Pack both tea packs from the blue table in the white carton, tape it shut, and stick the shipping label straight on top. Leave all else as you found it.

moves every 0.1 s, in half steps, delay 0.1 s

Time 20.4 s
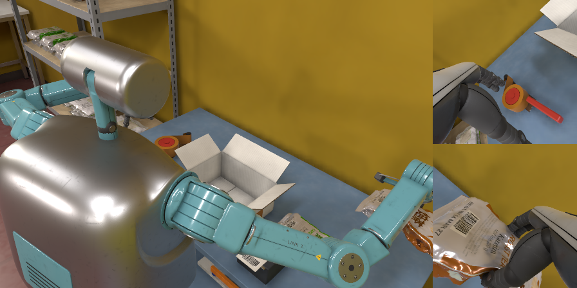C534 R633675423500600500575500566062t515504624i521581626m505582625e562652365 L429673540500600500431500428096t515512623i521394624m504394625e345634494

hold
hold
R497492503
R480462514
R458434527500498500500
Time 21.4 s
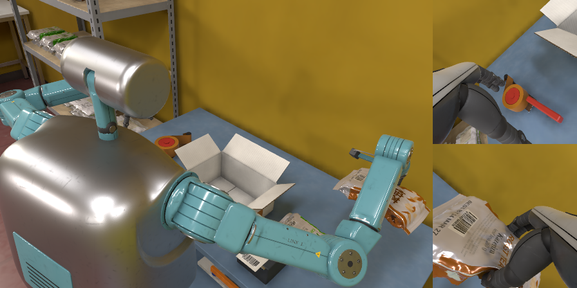C534 R615664435500600500575500566062t515504624i521581626m505582625e562653369 L429673539500600500431500428096t515512623i521394624m504394625e345634494

R404498563
R406498565
R406500565500498500500
R404498563
R404498563
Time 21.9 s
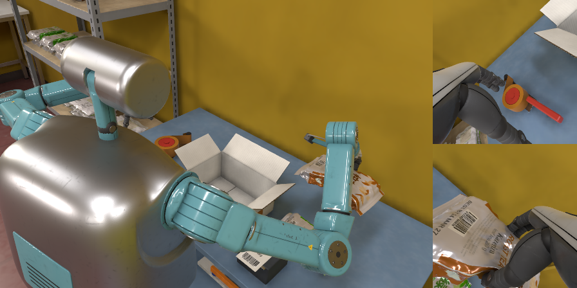C534 R591664451501600500575500567062t515504624i521581626m505582625e558659379 L429673539500600500431500428096t515512623i521394624m504394625e345634494

R404498563500498503500
R406498565
R406498565
R406498565
R404498563
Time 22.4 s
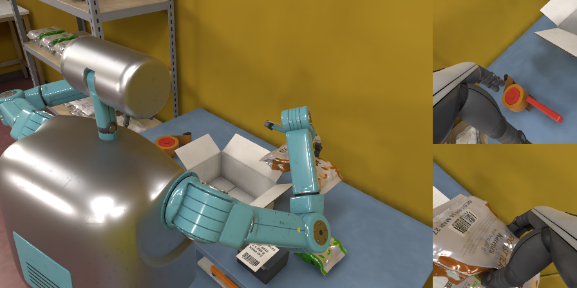C534 R566664468500600500574500567062t515504624i521581626m505582625e552662396 L429673539500600500431500428096t515512623i521394624m504394625e345634494

R404498563500498500500
R404500563
R406498565e455488565
R404500563e466474559
R406502562501498502500e479460553
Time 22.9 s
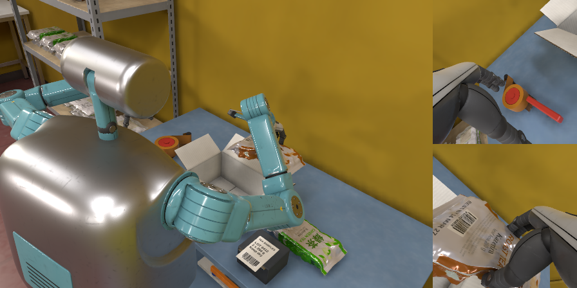C534 R541664485500600500573500568062t515504624i521581626m505582625e541661414 L429673539500600500431500428096t515512623i521394624m504394625e345634494

R408512561e483456548
R415528557e482460541
R441560541e494478518
R470584520e509496495
R494564505e513502487
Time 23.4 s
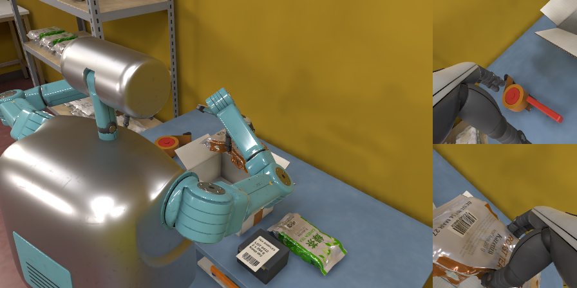C534 R519670500500600500573500569062t515504624i521581626m505582625e536651425 L429673540500600500431500428096t515512623i521394624m504394625e345634494

R500524500
hold
hold
hold
hold
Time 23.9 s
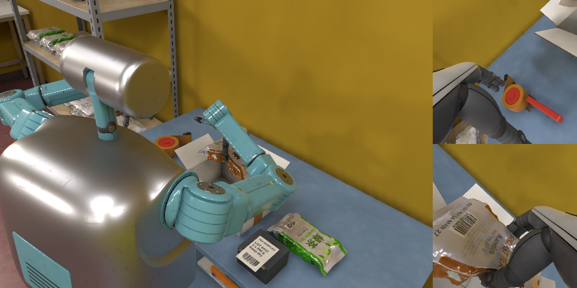C534 R518679500500600500573500569062t515504624i521581626m505582625e537652423 L429673539500600500431500428096t515512623i521394624m504394625e345634494

hold
hold
hold
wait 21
R500542500
R499586498499498498500
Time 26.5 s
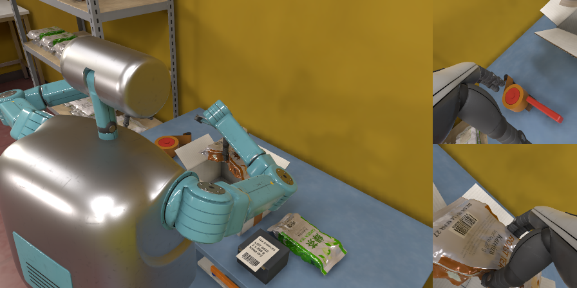C534 R518679500500600500573500569062t515504624i521581626m505582625e537652423 L429673539500600500431500428096t515512623i521394624m504394625e345634494

R500608497
R502604499e492542478
R500606500e491538479
R499606498e485536481
R499600498e479534484
